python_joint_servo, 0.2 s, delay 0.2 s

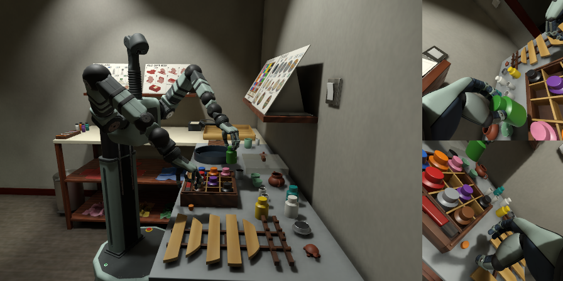R joints 144 35 4 106 3 -9 -52, 538 -291 907, 0 -1 -100, 91 41 -1, 45, tips 13 10 104, 20 68 105, 6 69 106, -8 34 55. L joints 139 0 31 97 10 6 -15, 595 -19 987, 23 -12 -97, -87 43 -25, 26, tips 12 -19 104, 21 -57 105, 5 -57 105, -8 -36 47. Torso joints 668. Base. Camera 967 -995 1282, -42 87 -25, 90 44 1
right.servo_j([2.521, 0.611, 0.067, 1.842, 0.058, -0.151, -0.908])
right.gripper.move(0.045)
right.move_thumb(0.013, 0.010, 0.104)
right.move_index(0.020, 0.068, 0.105)
right.move_middle(0.006, 0.069, 0.106)
right.move_ring(-0.008, 0.034, 0.055)
left.servo_j([2.432, -0.007, 0.538, 1.687, 0.178, 0.108, -0.263])
left.gripper.move(0.026)
left.move_thumb(0.012, -0.019, 0.104)
left.move_index(0.021, -0.057, 0.105)
left.move_middle(0.005, -0.057, 0.105)
left.move_ring(-0.008, -0.036, 0.047)
torso.move(0.668)
base.move(0.000, 0.000, 0.000)

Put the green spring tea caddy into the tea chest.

right.gripper.move(0.046)
right.move_middle(0.006, 0.069, 0.105)
right.move_ring(-0.008, 0.034, 0.056)
left.servo_j([2.335, -0.172, 0.645, 1.460, 0.171, 0.007, -0.295])
left.gripper.move(0.011)
left.move_thumb(0.014, -0.033, 0.101)
left.move_index(0.019, -0.048, 0.103)
left.move_middle(0.005, -0.052, 0.103)
left.move_ring(-0.008, -0.036, 0.046)
